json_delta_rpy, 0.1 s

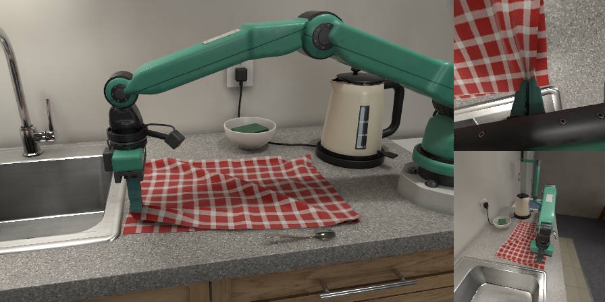R 472 445 44, 0 0 -100, -68 73 0, 2. Camera -6 842 400, 52 -76 -38, -83 -56 -1

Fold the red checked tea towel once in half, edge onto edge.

{"arm": {"position": {"x": 0.6, "y": 2.2, "z": -2.0}, "grip": 0.00}}
